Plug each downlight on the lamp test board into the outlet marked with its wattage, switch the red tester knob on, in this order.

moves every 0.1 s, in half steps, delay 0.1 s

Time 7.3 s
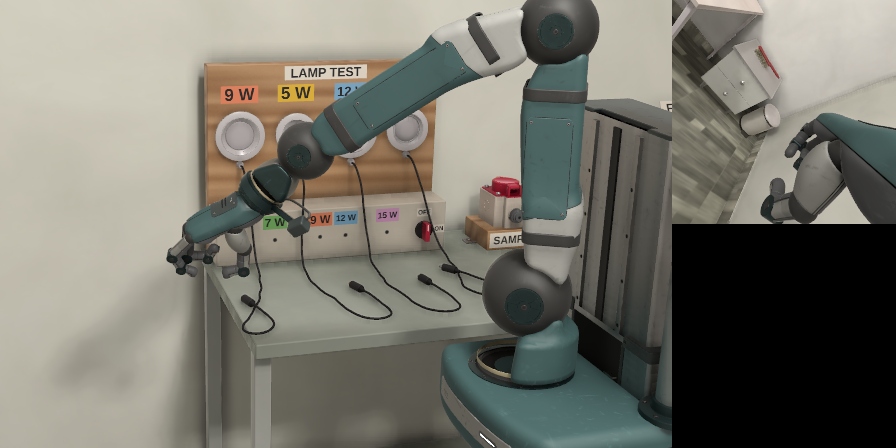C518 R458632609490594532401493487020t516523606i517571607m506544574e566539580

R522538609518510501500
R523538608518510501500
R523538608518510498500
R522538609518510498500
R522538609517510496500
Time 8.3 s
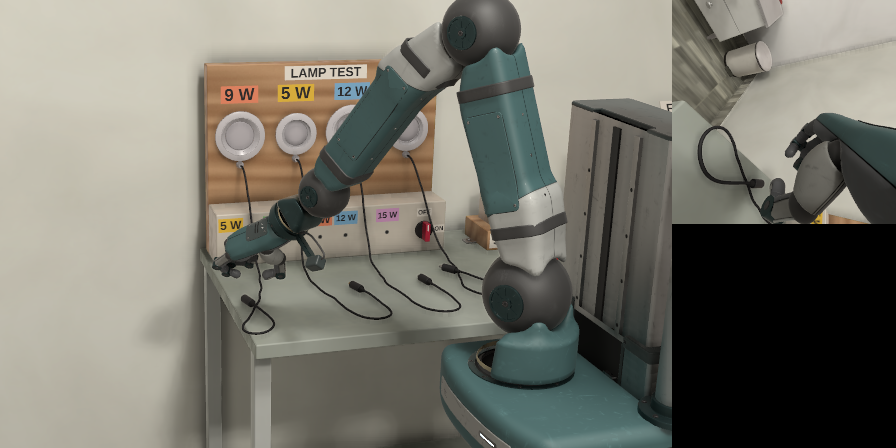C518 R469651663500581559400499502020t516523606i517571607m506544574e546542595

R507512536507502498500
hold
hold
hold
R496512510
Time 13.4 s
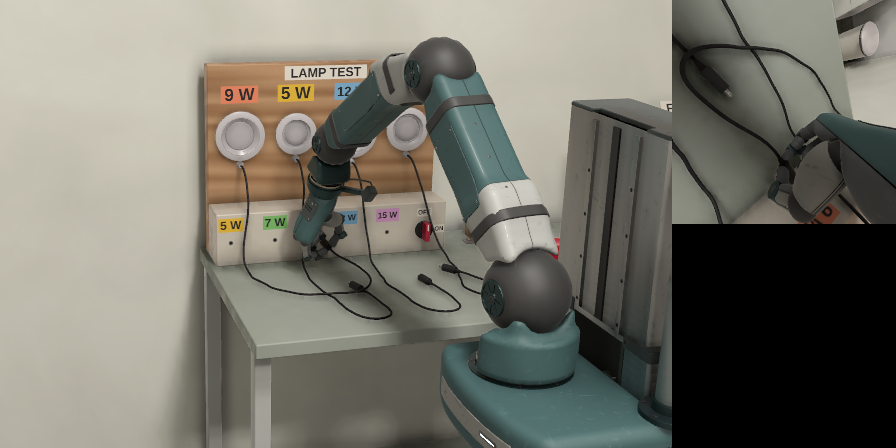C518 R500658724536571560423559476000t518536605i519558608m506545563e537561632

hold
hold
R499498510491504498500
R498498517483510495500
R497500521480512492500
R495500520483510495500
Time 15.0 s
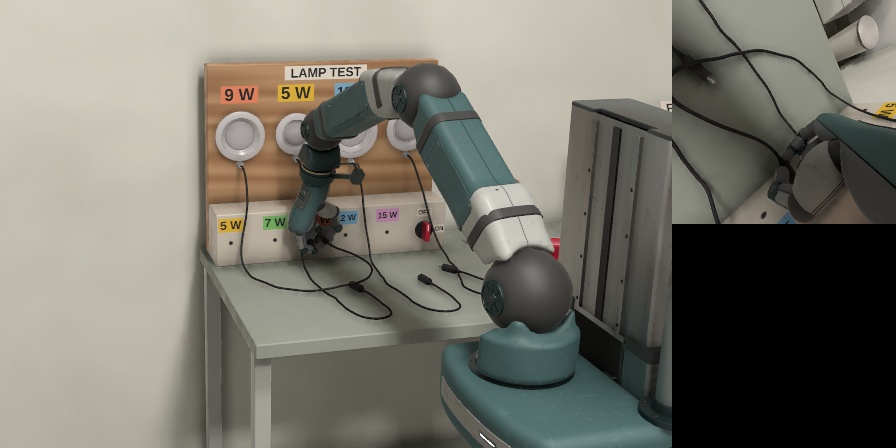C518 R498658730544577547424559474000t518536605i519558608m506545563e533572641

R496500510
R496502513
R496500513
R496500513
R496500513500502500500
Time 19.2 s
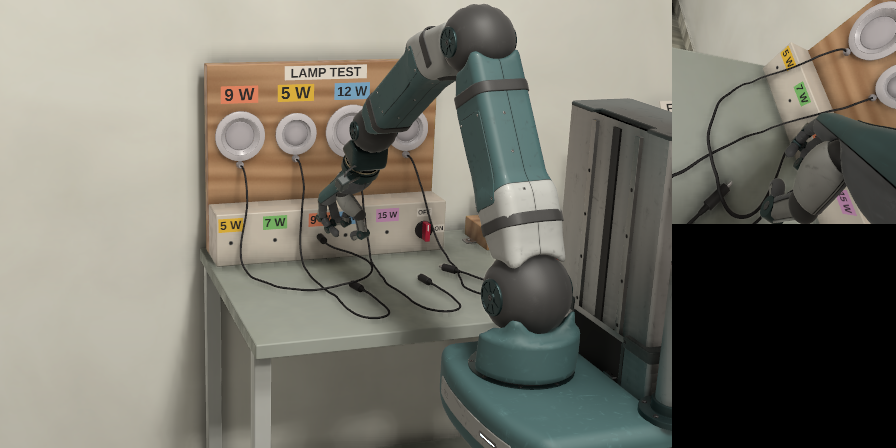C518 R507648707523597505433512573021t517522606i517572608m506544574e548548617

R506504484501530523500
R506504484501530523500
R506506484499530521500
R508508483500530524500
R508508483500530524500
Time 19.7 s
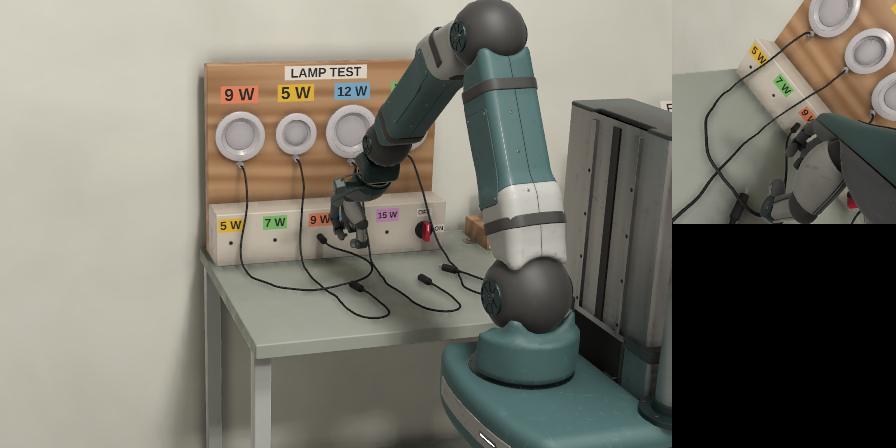C518 R508650703502600501458500591021t517522606i517572608m506544574e550546612

R508508483500530524500
R506508484500528524500
R506510484500528524500
R508512483500528524500
R508512483500528527500
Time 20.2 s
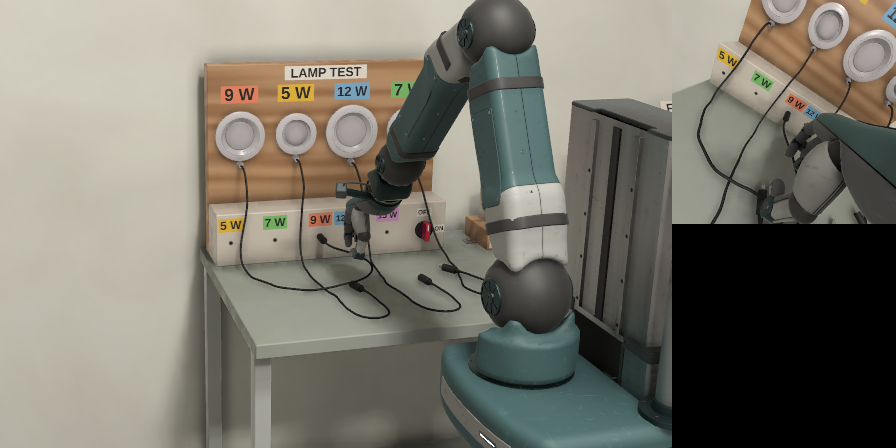C518 R509652699482598503482494598021t517522606i517572608m506544574e552544608

R506512481500528527500
R506514481498526526500
R508516483498526526500
R508516483498526528500
R508516480498526528500
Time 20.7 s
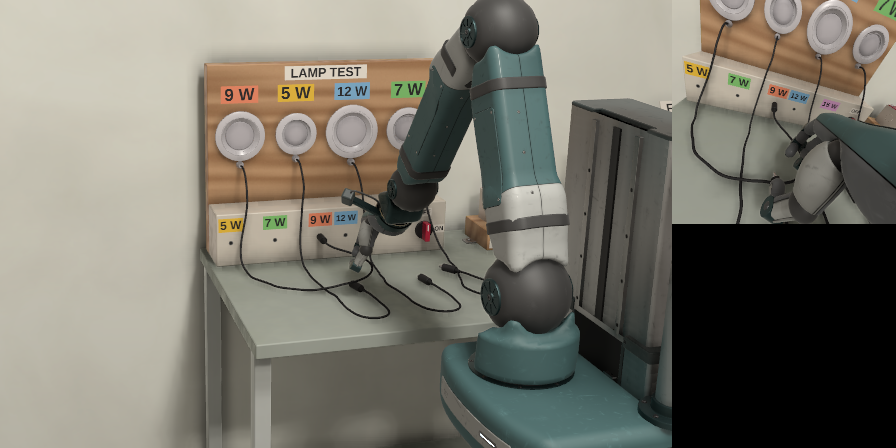C518 R510655694458590510510494599021t517522606i517572608m506544574e553544607

R506518481498524528500
R505518483500522527500
R505514486498518523500
R504508490499510513500
R501502496500504506500
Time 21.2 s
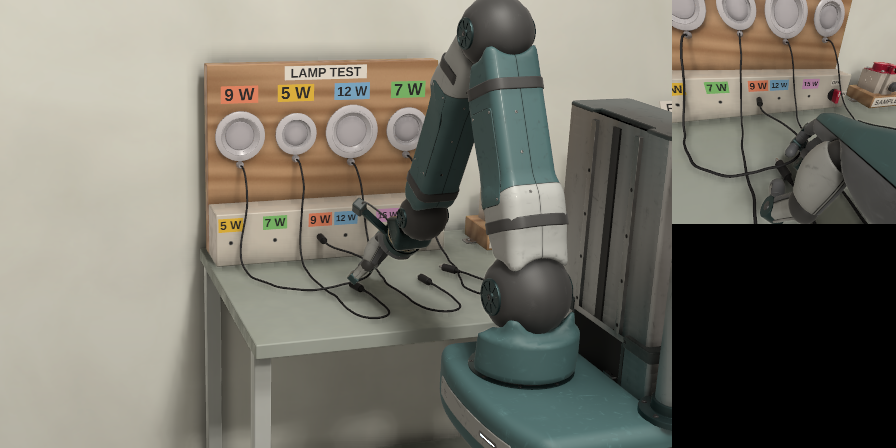C518 R511659690441578519530500595021t517522606i517572608m506544574e552544609

R500500500
hold
R501502499
R512508490500502500500
R523516481501504501500
R525528485501506501500
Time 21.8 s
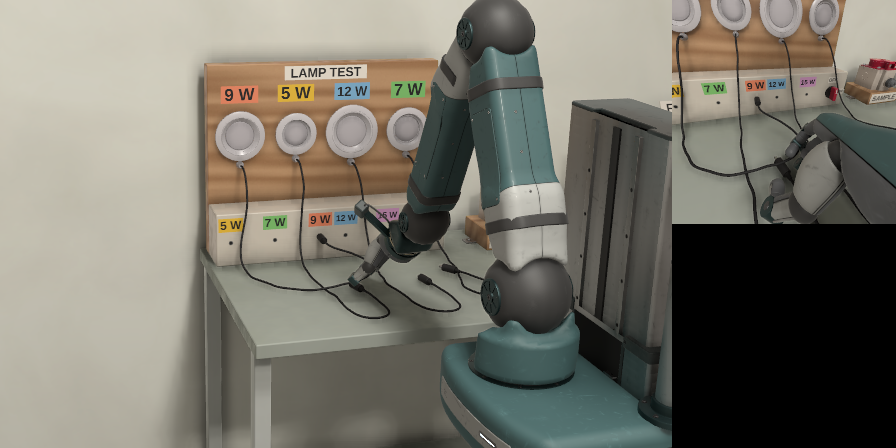C518 R511660689440578520532500595021t517522606i517572608m506544574e552544609

R518538495
R506536511500504500500
R495524523
R487512529500500500500
R481506529500498500500
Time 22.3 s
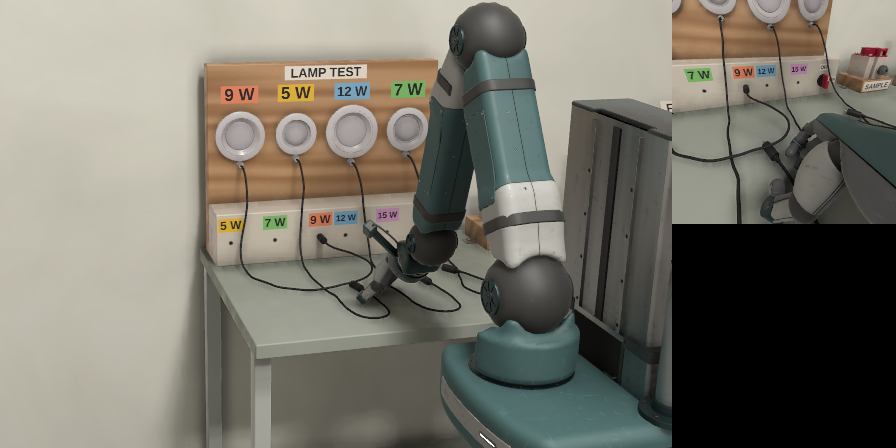C518 R515667689440577522535500594021t517522606i517572608m506544574e550548617

R483502528
R485502525
R491502516
hold
hold
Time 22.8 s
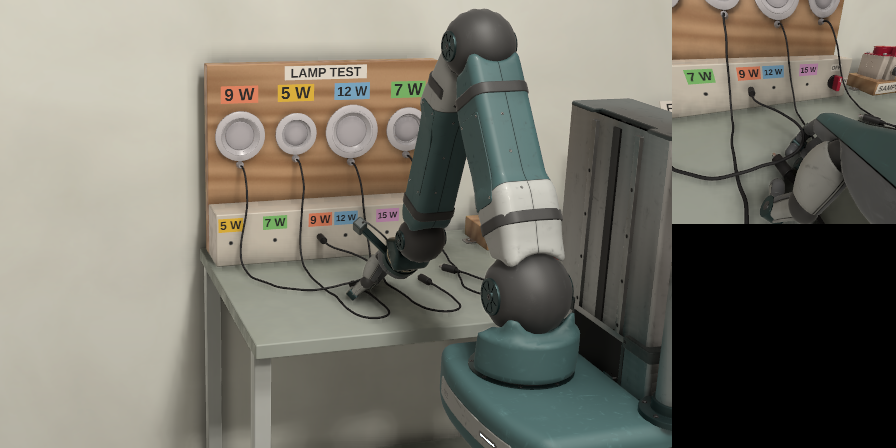C518 R511668695440577522534500594021t517522606i517572607m506544574e549550621

hold
Rt501512500i501489500
Rt500508498i501492498m500500499
Rt501516494i503485493m500500497
Rt502520490i504482489
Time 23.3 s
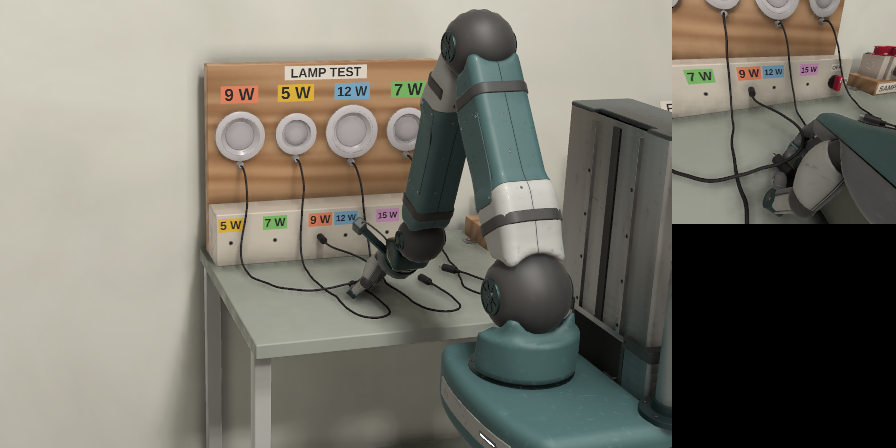C518 R511668695440577522534500594009t517530605i518563606m506544573e548550621

Rt502514494i502488494m500500497
Rt501510496i501492497m500500497
Rt501507497i501493498m500500497
Rt501505498i501494499m500500497
Rm500500497
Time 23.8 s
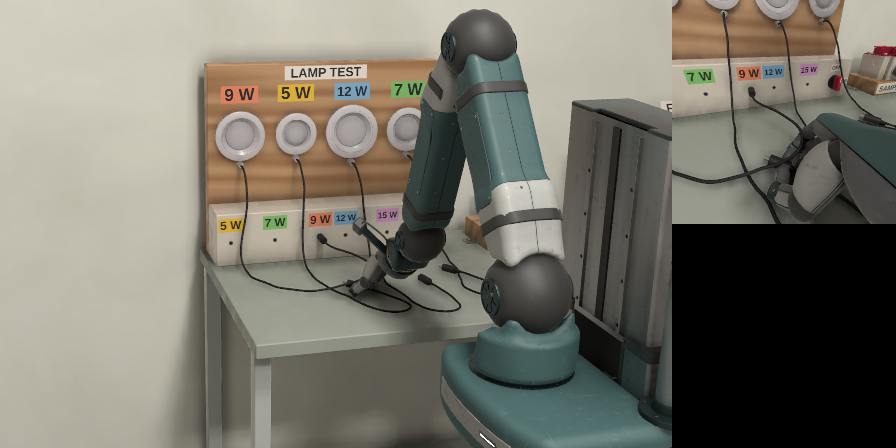C518 R511668695440577522534500594001t518536604i518560606m507544568e549550621

R503500494t501507498i502492498m500500497
R509498484t501508497i502491496m500500497
R517496472t501509496i502490495
R521496465500502500500t501512494i501487493m500501498
R521498465t501509496i501490495
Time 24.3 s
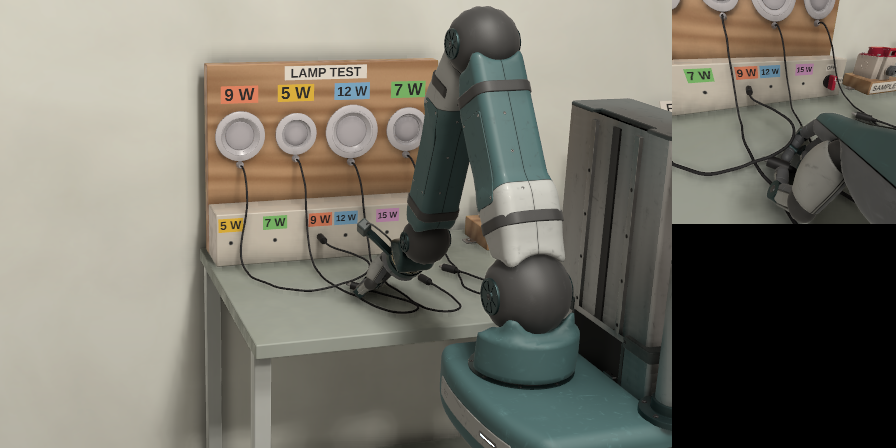C518 R513668692440577522534500594001t518536605i520560607m507544564e549549619

R520498469500502500500
R515498478
R507498490i501491495
hold
hold
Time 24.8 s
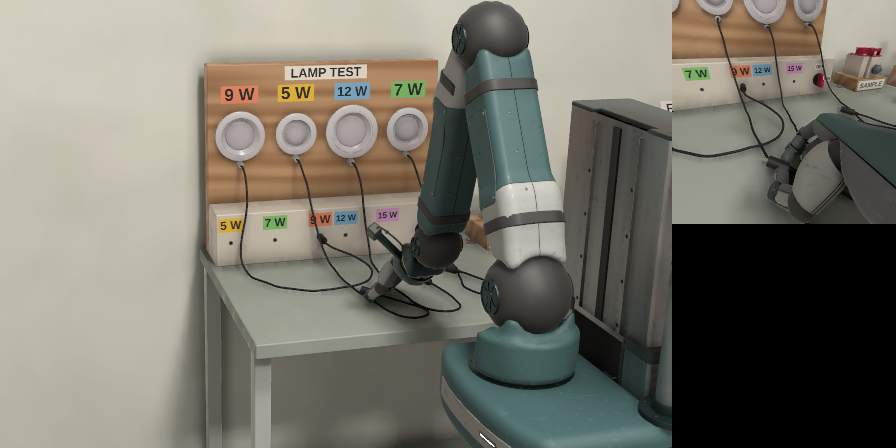C518 R517667686440577523535500594001t518536605i519559607m507545563e551547615

hold
R499482501495506506500
R499462504488514513500
R499448507485518519500
R495444512482520519500
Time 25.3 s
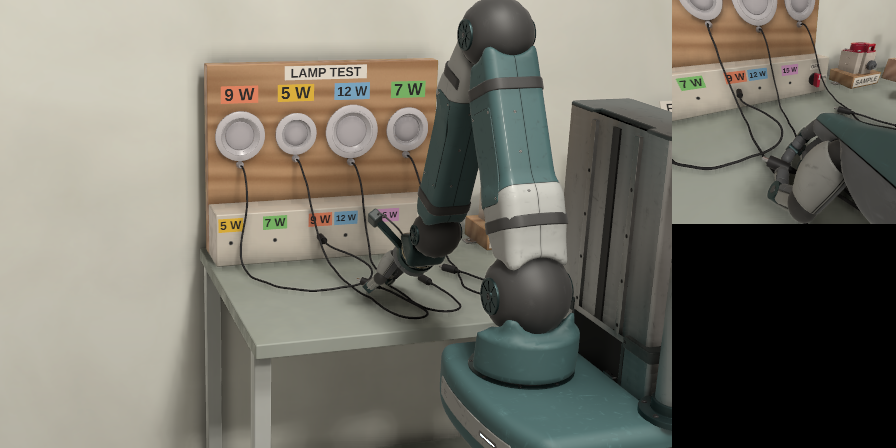C518 R517663686438575522539505592001t518536605i518559607m507545563e553545611

R484448520480520519500
R472458531478520521500
R452474546477518519500t501511494i502489494
R437486556475518518500t502514493i503487493
R428492561474518517500t502516491i503485491
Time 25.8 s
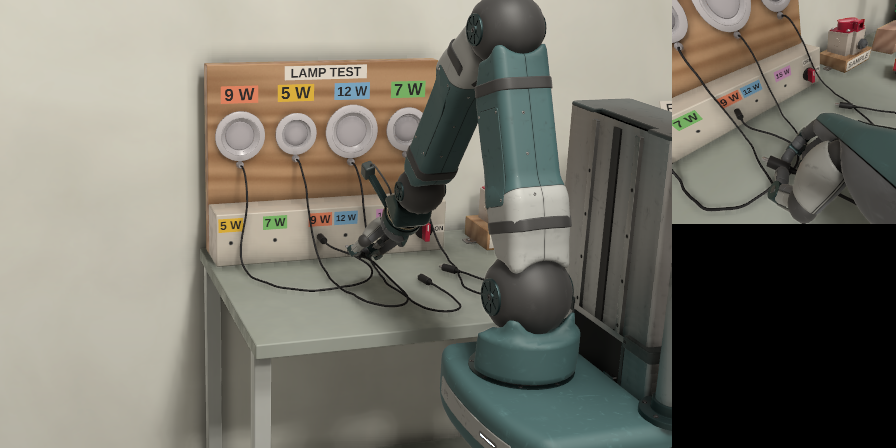C518 R508651695428566521553532579001t517536605i518559607m507545563e555542604

R426492560474518517500t503518490i502483489
R426494554475520515500t504519487i500481486
R425496543477522517500t504520487i502479486
R425498529478522515500i504480486
R423500516479522516500
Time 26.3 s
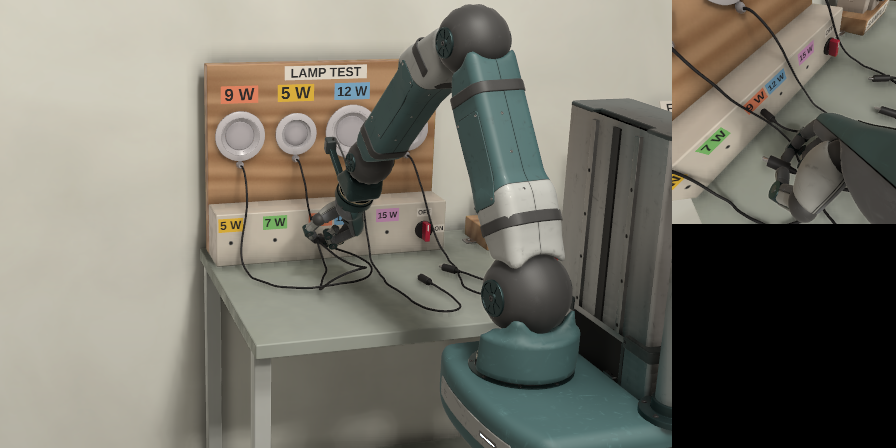C518 R489650708423560520559557558001t517537605i519560608m507545563e546548616

R422502502479524516500
R425504490479524516500
R423506483481524518500t505519488i505481487
R423508481482526516500t504515491i503484490m500500499
R425516490482524513500t504511494i503488493m500501498
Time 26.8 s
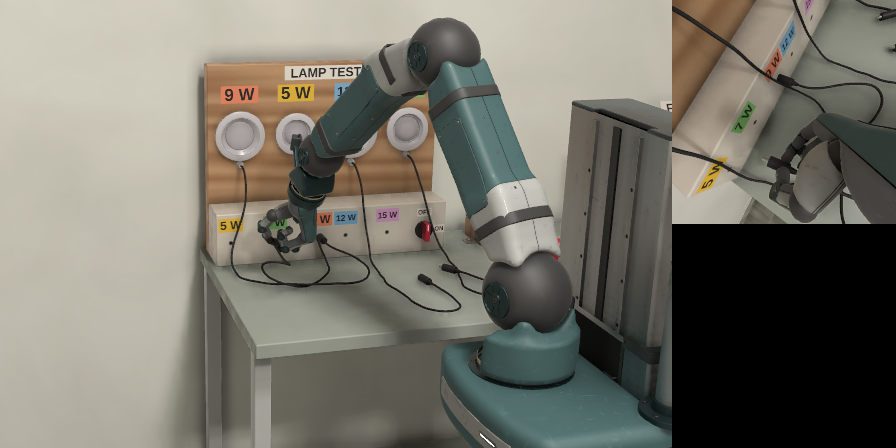C518 R469650708419553527559574532001t517537605i518559608m507545563e537553620

R432526503485520511500t502508495i502491494
R454534515492512506500m499500500
R475530521m500499501
R492518514500502500500
R497506506
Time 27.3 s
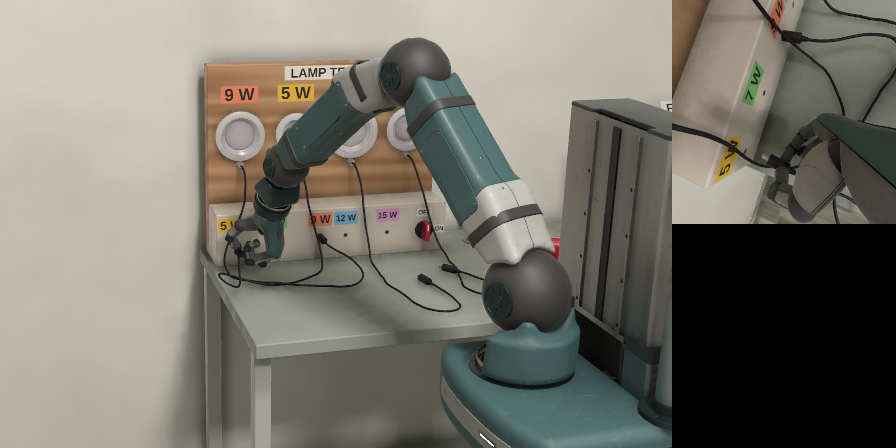C518 R456657710420550532557580518001t518536605i519559607m506545562e528561626

R500500500500500500500
hold
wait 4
R500500500499498499500
R500500506495492490500
R500498511491486483500
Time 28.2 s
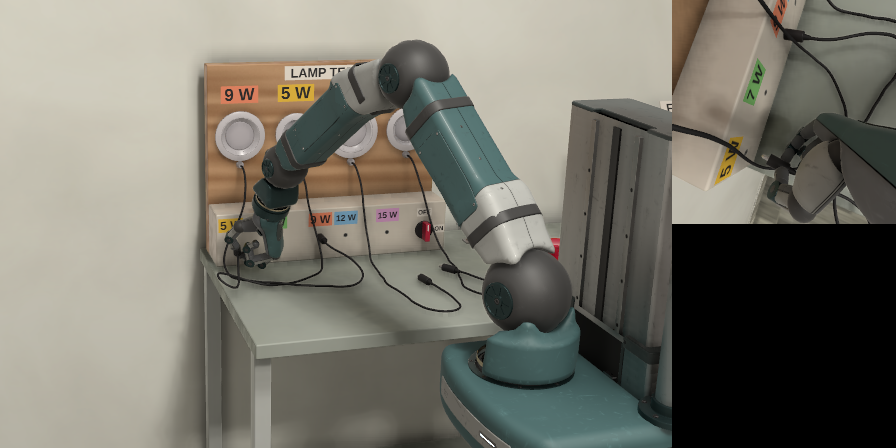C518 R456658711420552531558579518001t518536605i519559607m507545562e527562627

R498498517488482478500
R495498517486480479500
R491500516491486486500
R485498513495494493500
R478496504499498499500
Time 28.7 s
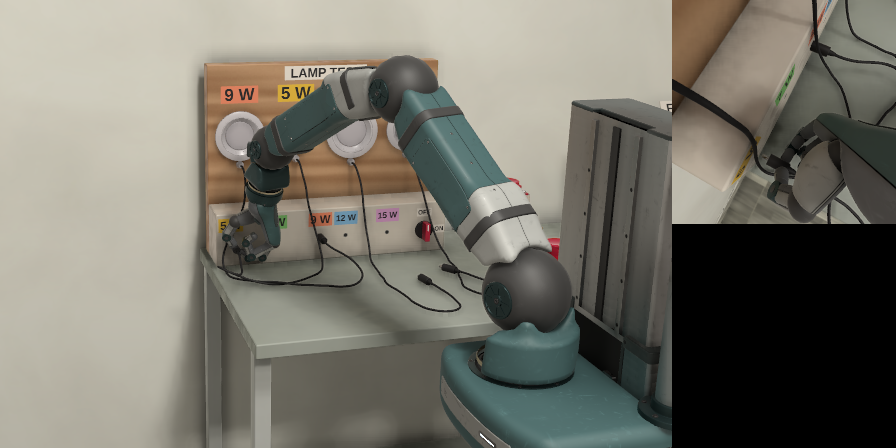C518 R455658714426566515567571520001t518536605i519559607m507545562e524568632

R474496495
hold
R501500496
R518500495
R527502495
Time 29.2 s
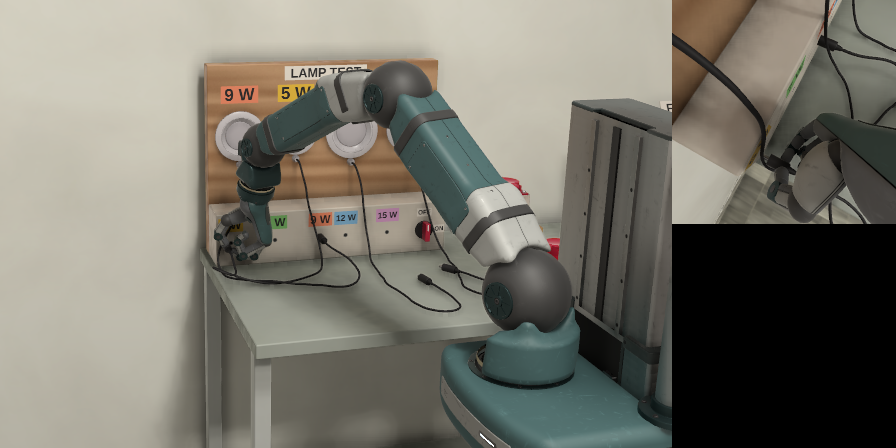C518 R452657714426566514567571520001t518536605i519559607m507545562e522570633

R520502496
hold
hold
hold
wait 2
R499500507499500499500
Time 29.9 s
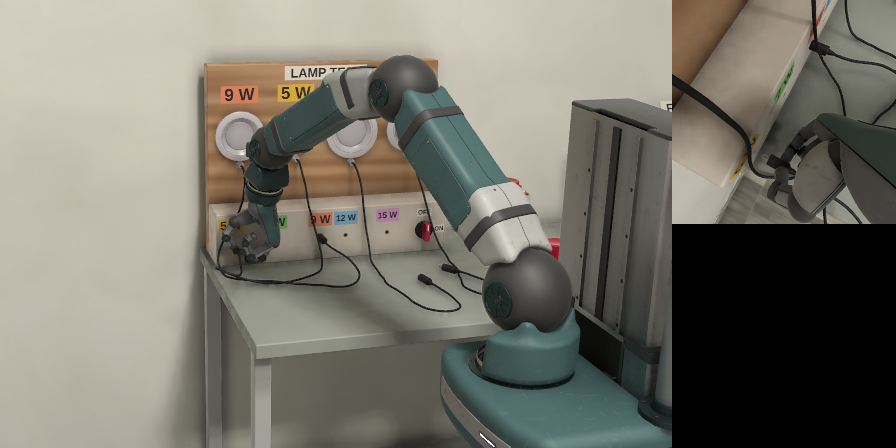C518 R455658713426566515567571520001t518536605i519559607m507545562e524568632

R496500513
R495500514499500499500
R495498512
R496500510
R496500510
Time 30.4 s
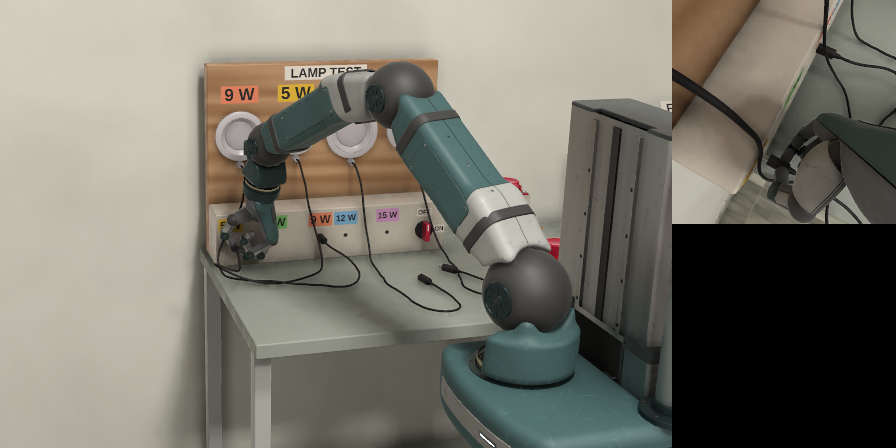C518 R454658716427567514568571519001t518536605i519559607m507545562e523570634

Rt503510496i501492496
Rt503511495i501491495
Rt503513493i502488494
Rt503512493i502489494
Rt502510495i501490495
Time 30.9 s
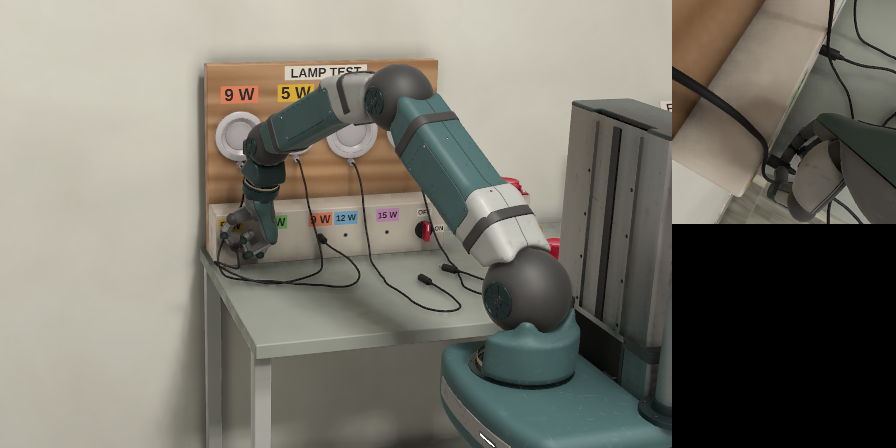C518 R454658717427567514568571519001t518536605i519559608m507545562e523571634

Rt502512493i501488492
R499500504t502512494i501489494
R498500509t502509495i502492495
R495500512t502511494i502490494
R493500513t503514493i503487493
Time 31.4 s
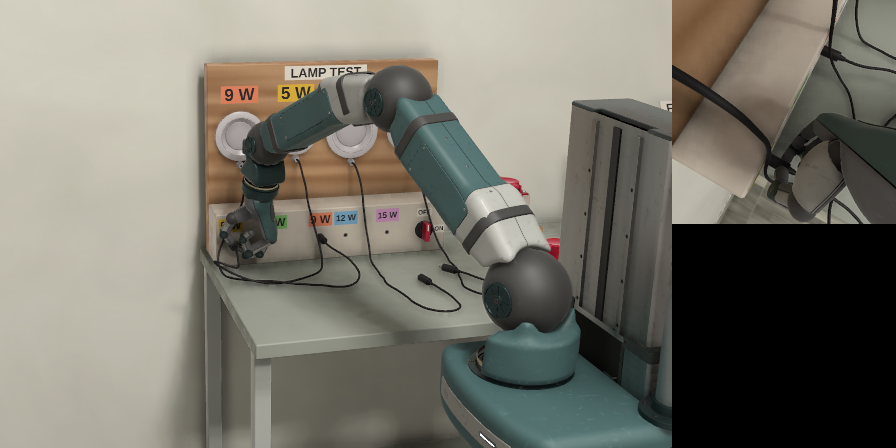C518 R454658718427567514568571519001t518536605i518559607m507545562e523572635

R496500510t503516491i503485491
Rt504517490i502483489
Rt504519488i501480485
Rt506520487
R496498504i505480486
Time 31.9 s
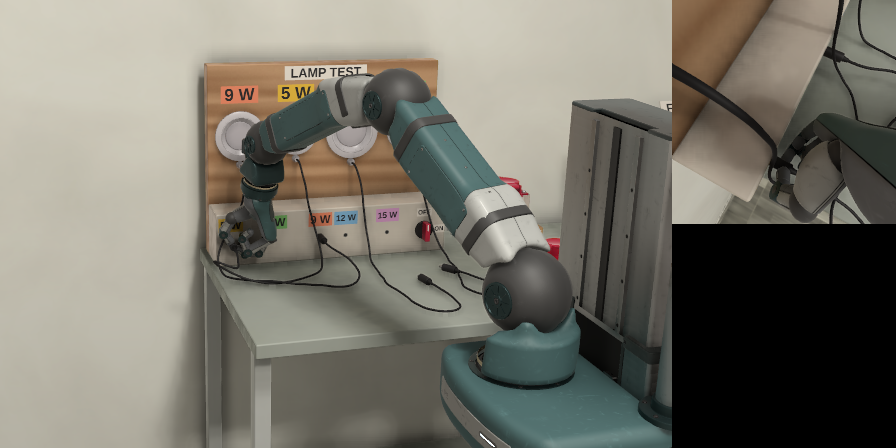C518 R453658718427567514568571519000t516537605i518559608m507545562e522573636

R497498503
R501500499
R501500496
hold
hold
hold
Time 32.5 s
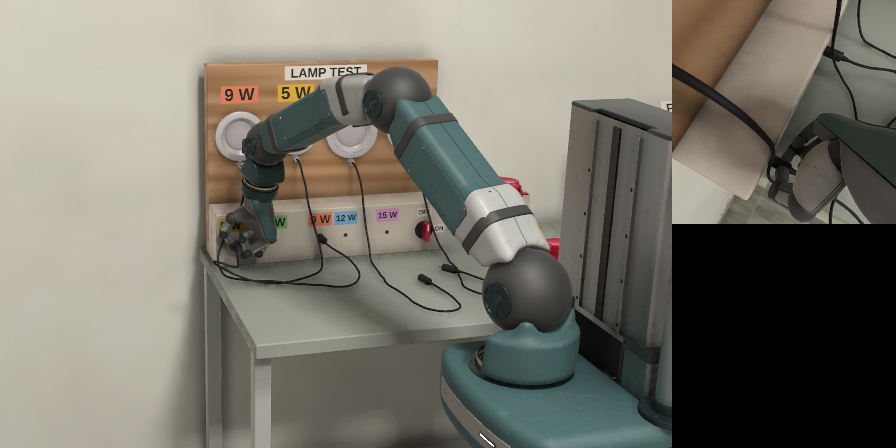C518 R454658718427567514568571519000t518537605i518559608m507545562e523572635

hold
hold
Rt503516491i503485491
Rt501506497i501494497
R501500501t500499500i500501500
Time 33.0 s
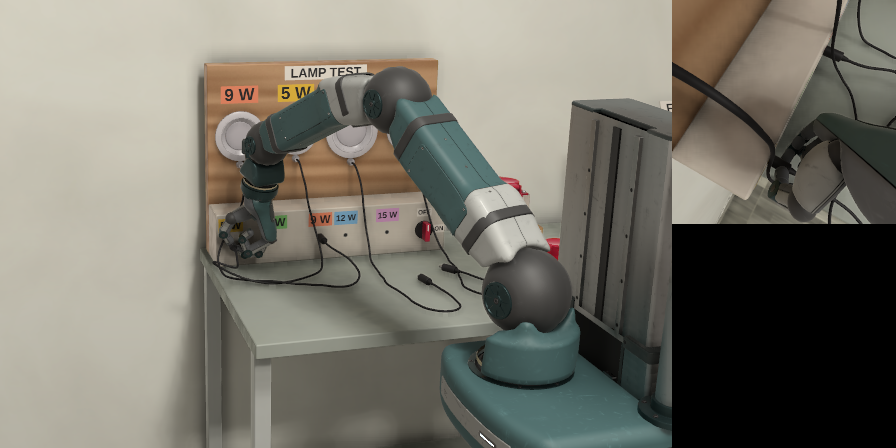C518 R454658718427567514568571519000t518537606i519559608m507545562e523572635

Rt500496501i499503500
Rt500495501i499505500
Rt499488500i498512499m500499505
Rt500490500i499509499m500499508
Rm500499509
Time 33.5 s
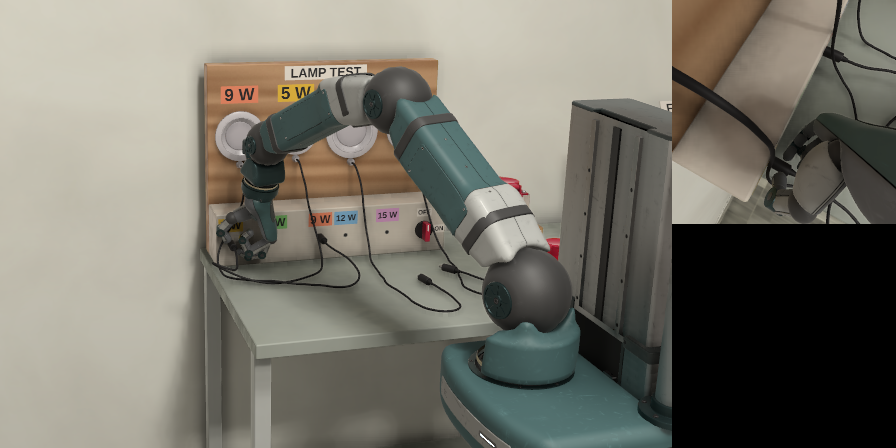C518 R454658718427567514568571519014t517527606i517568607m507544565e523573635

Rt500498500i500501500
Rm500500504
R501498499
R508490497
R518482492500502500500m500500501
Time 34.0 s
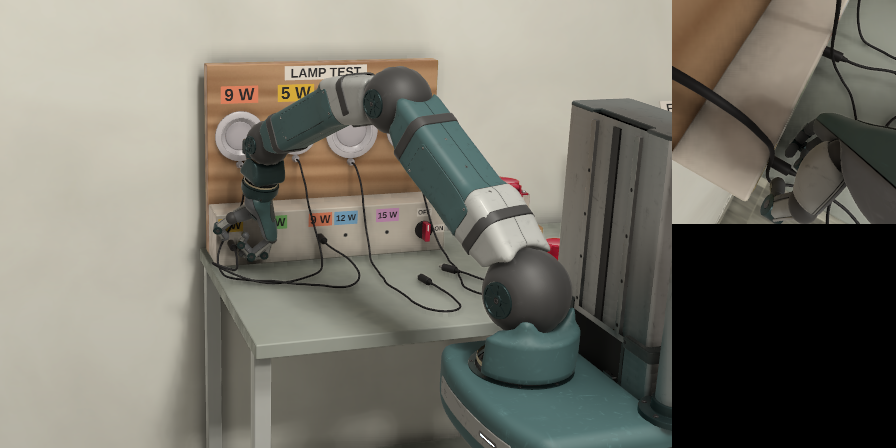C518 R454658718427567514568571519019t517523606i517571607m507543573e523572635

R529478480
R540474469
R556474457506494500500
R572476454510486498500
R585480467515478498500
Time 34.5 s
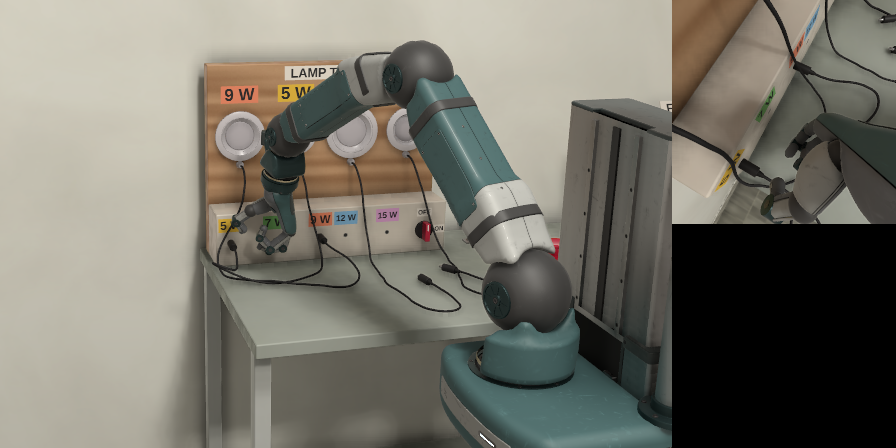C518 R465651710426566515568570523019t517523606i517571607m507543574e529562629

R590486482521474495500
R593490490524472495500
R593492493525474493500
R595496495525474490500
R593502493525476488500
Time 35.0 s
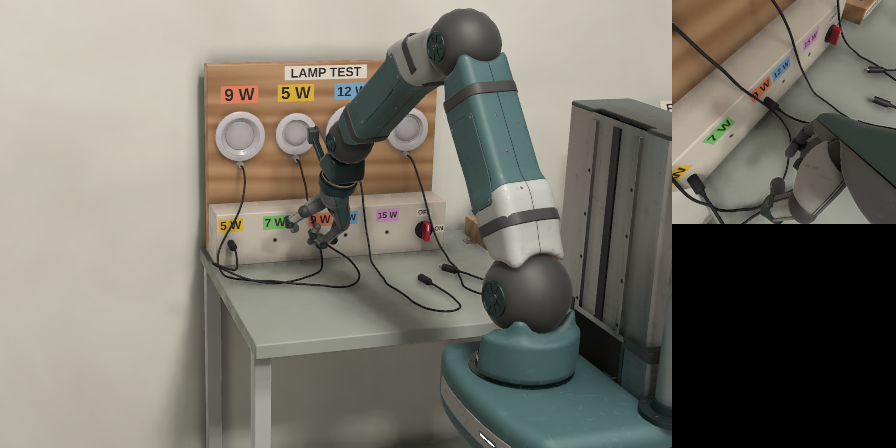C518 R488648706427567511562559551019t517523606i517571607m507543574e543550618

R593506493526476486500
R594508492526478483500
R594512492525480482500
R592516492526480480500
R589520492526482478500
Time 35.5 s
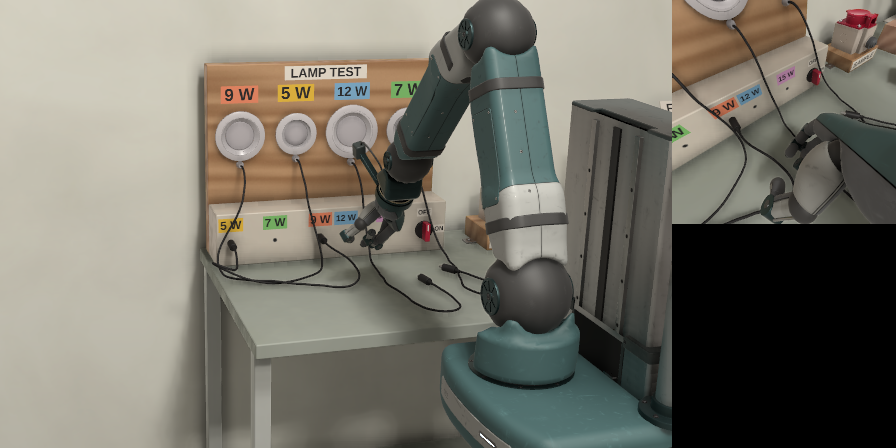C518 R512651704434574513556536575019t517523606i517571607m507543574e553545611

R590524491524484476500
R589526492523486475500
R585528491523488475500
R570526491517490478500
R554520495513492482500
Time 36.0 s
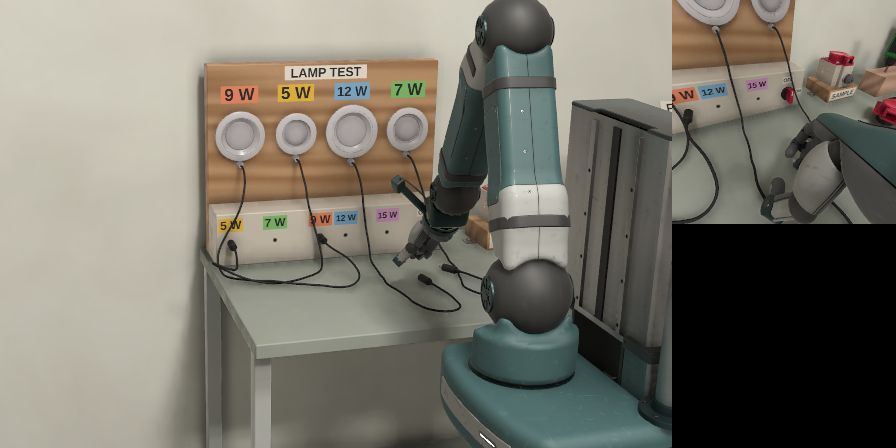C518 R534657701449583522549507587019t517523606i517571607m507543574e558544610

R531510499507496490500
hold
R503500500
hold
R501502501
R505512513500502500500
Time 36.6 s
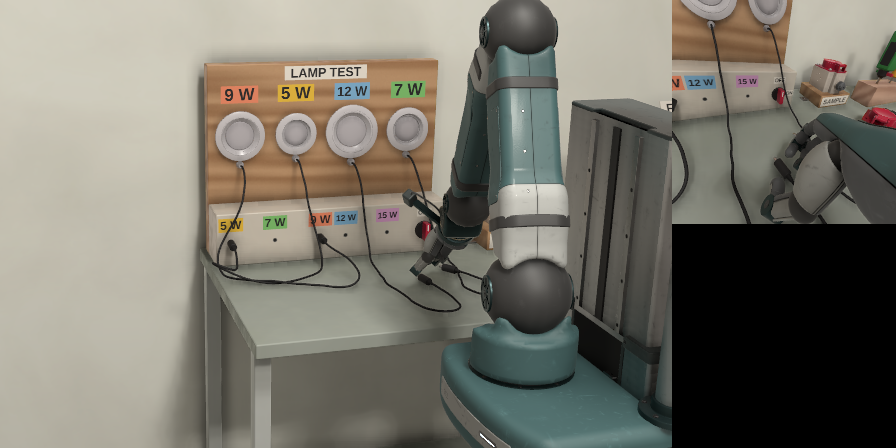C518 R540659701453585525547500588019t517523606i517571607m507543574e560544611

R507522522
R508530524500502500500
R508532518
R506530511
R503524506
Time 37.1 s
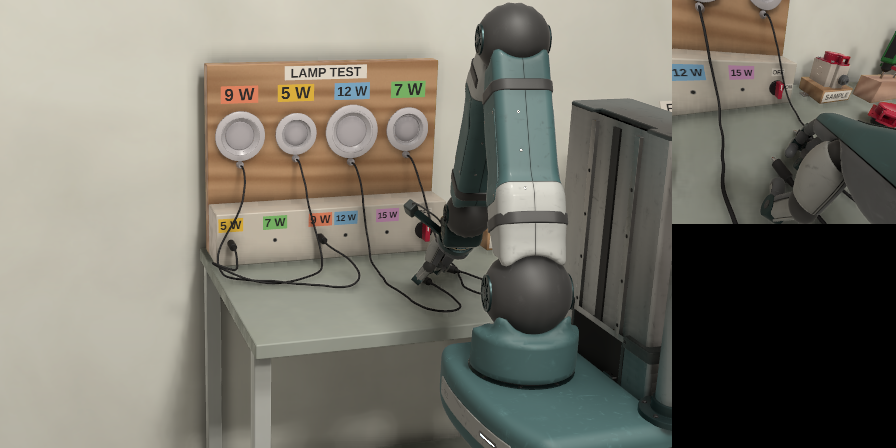C518 R541665705454585525548500588019t517523606i517571607m507543574e560548619

R503514500500500500500
R501504499
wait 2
Rt500505500i500495500
Rt500507500i500497500
Rt500509498i501492497m500500498
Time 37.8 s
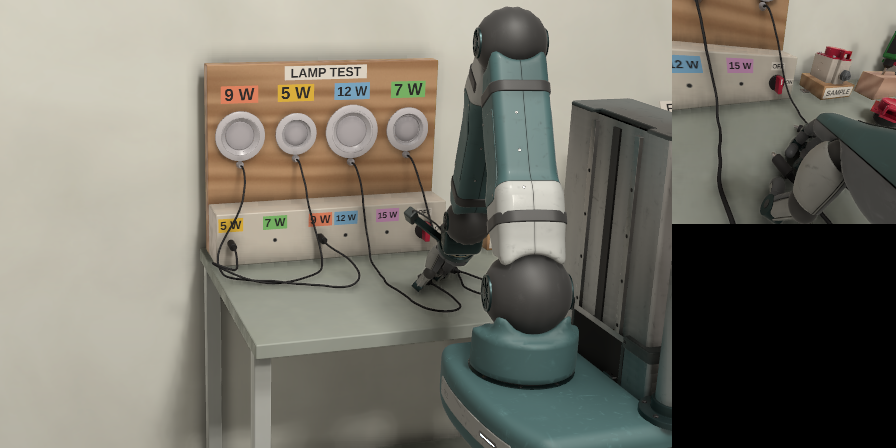C518 R542668706454585525548500588018t517524606i517570607m507543574e559549622

Rt502515494i503486493m500500497
Rt502519491i504481490m500500497
Rt502516493i503486494m500500497
Rt502515493i503485494m500500497
Rt502516492i501484492m500500497
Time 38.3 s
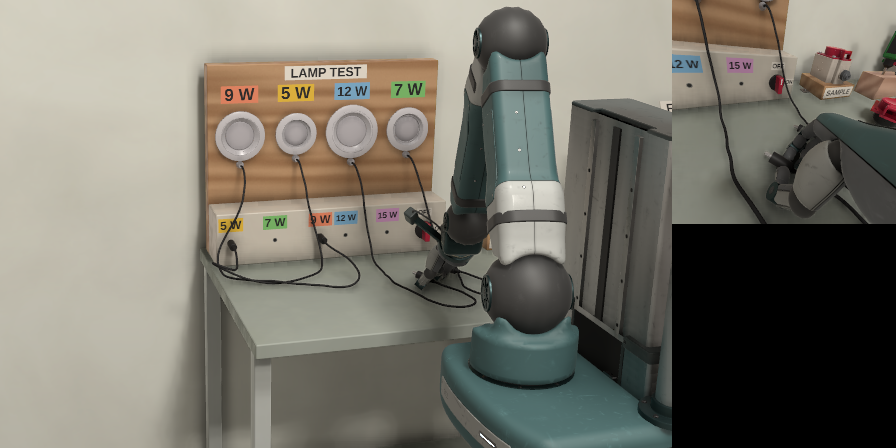C518 R542668706454585525548500588000t518537604i520560605m507543571e559549622

Ri499484491m500500497
Rt503512493i502486493m500500497
Rt503508495i501489495m500500497
Rt502505497i501492496m500500497
Rt501503499i501495498
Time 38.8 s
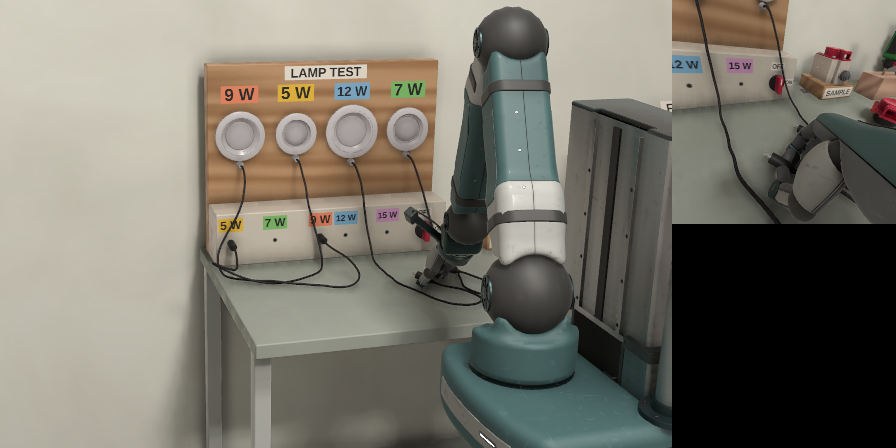C518 R542668706454585525548500588000t518537605i518559606m507544566e559549622

R499494501497502503500t501507497i501492496m500501499
R499478507492510509500t502514492i502486491
R498462511489516515500t503519488i504483488
R496452516484520518500i503483488
R491452519481520518500t503520488i503481488m500501499
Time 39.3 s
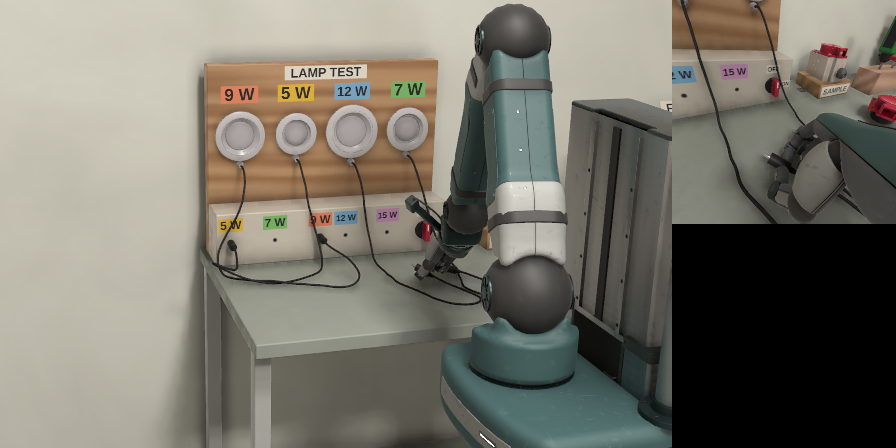C518 R541665707451584524552505585000t518536605i520559606m507544564e560548619

R484454526480522519500
R476460532478522518500
R465470541477520517500
R455480546475518515500
R448488545475520515500
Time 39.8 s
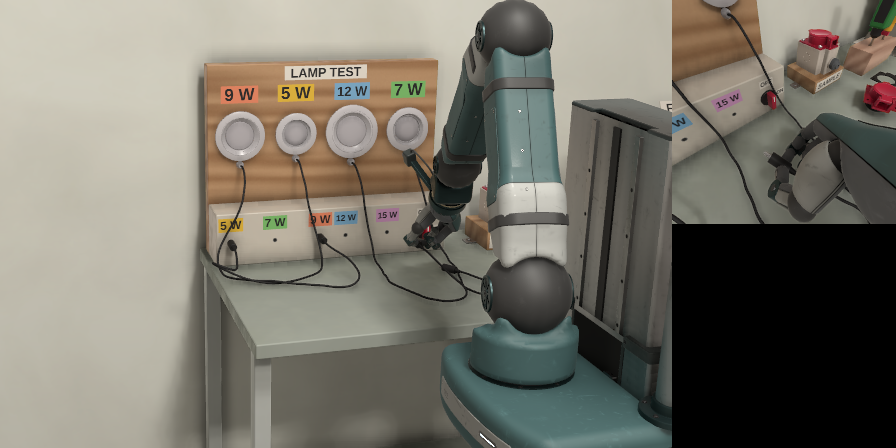C518 R536653714441579519565532569000t518537605i518559607m507545563e559547616

R446492538477522514500
R446496526477522514500
R445498515478524512500
R446502502481526512500
R446510499482526511500
